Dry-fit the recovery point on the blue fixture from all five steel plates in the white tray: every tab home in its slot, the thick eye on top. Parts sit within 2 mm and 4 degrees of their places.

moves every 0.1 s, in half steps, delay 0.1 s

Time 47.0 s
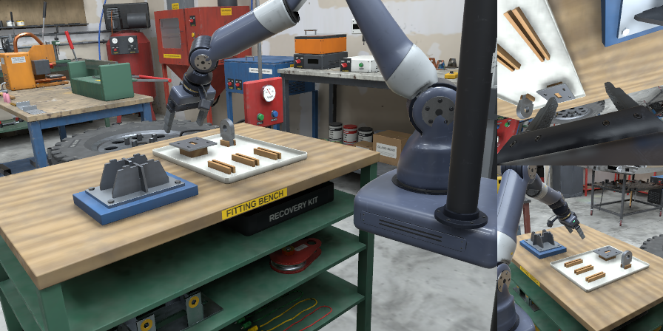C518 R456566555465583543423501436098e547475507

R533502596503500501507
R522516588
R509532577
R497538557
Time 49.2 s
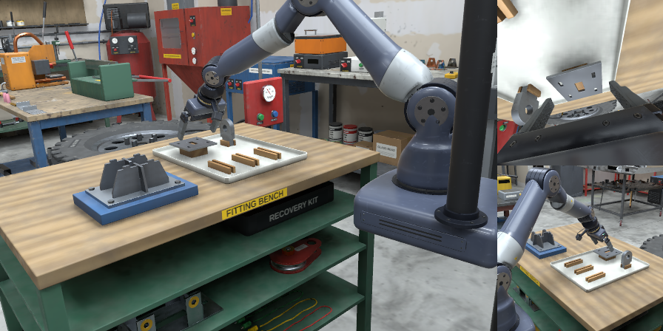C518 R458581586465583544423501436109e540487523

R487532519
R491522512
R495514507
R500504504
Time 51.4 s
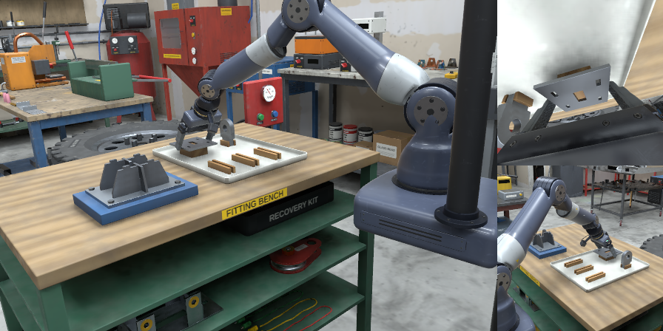C518 R455589591465583544423501436104e536494526

R501434497
R501414493501496502500
R494412473501486502500
R487424452501476502500
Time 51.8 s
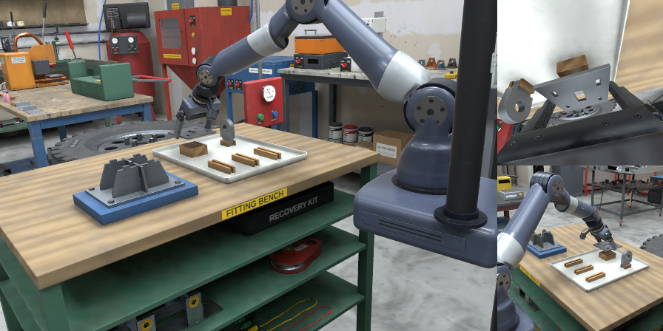C518 R455577590465583543424502435104e539489524

R484450438500470500500
R482478432500466500500
R480492428501464502500
R481492426501464502500
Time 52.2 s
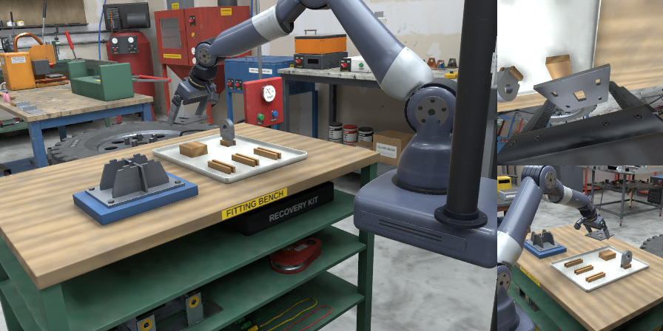C518 R450567575455583533443502418104e544481517

R482492427500464500500
R482494427500464500500
R482492427500464500500
R481490426501464502500
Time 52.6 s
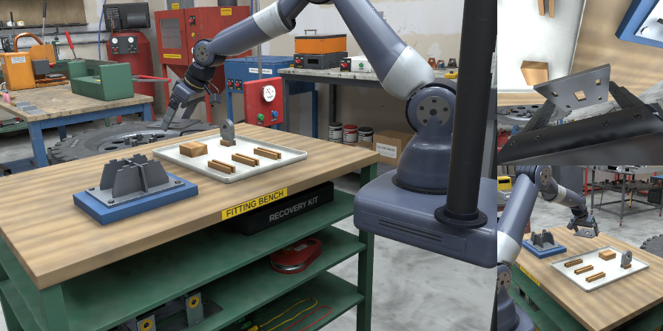C518 R445566559448583519468502405104e544479513

R482492427501464502500
R484494426498464501500
R485494428498464501500
R485494428500464500500
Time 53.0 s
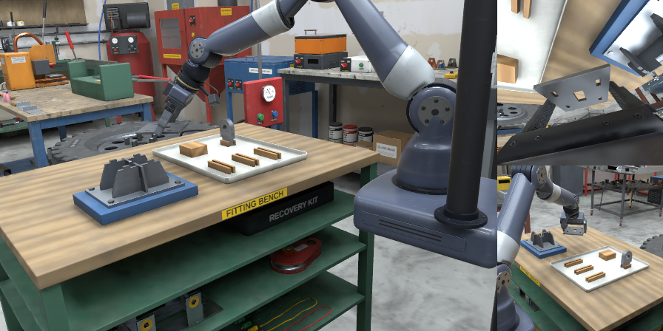C518 R440566542445583504495501400104e543479510

R486492425500462500500
R486490425500464500500
R485492428499464503500
R485492428499464503500
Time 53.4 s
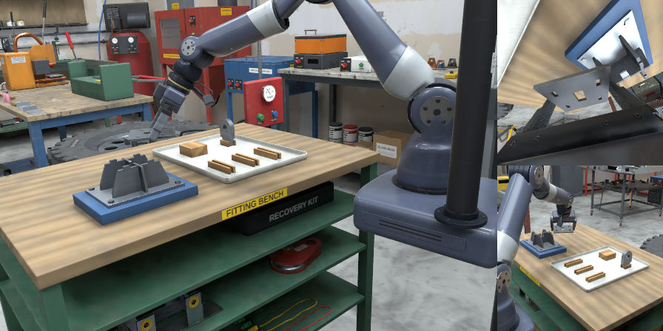C518 R437565528446584490520501402104e541480508

R487492427500464500500
R488492426500464500500
R489492432498466501500
R489494440498470501500
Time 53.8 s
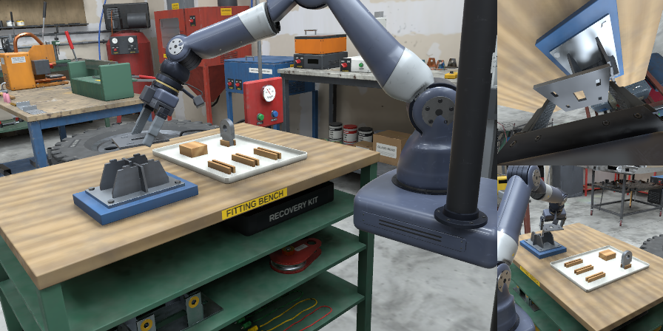C518 R433565512451584476547501411104e537483505

R492506454498476501500
R495516466498484501500
R500518484501492502500
R503514496
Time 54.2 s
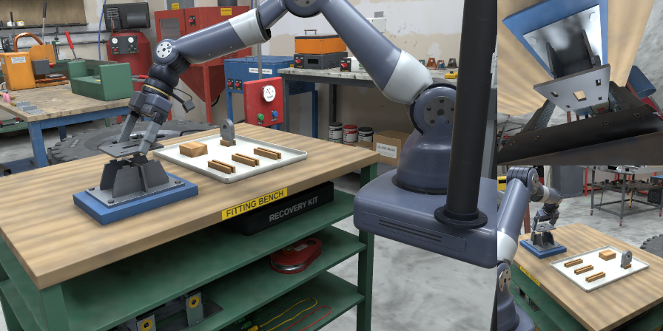C518 R430568500457583466563501422104e532487502

R504508500
hold
hold
hold
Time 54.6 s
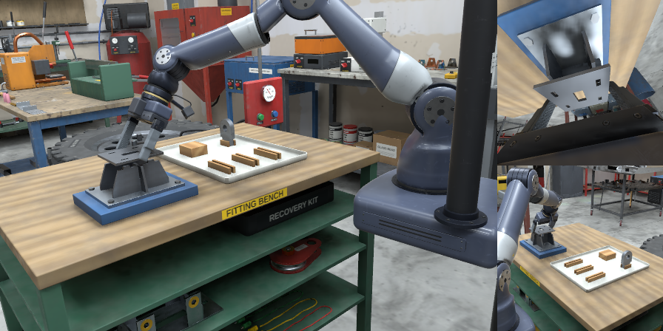C518 R430570500457584466563501422104e532488502

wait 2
R504494503498500501500
hold
R504494503
hold
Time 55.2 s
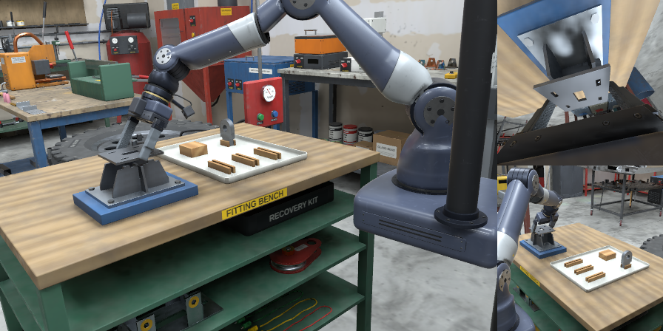C518 R430570500457583466563501422104e532488503

R503494501
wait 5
R504502500
R504508500
R504510500
R504508503
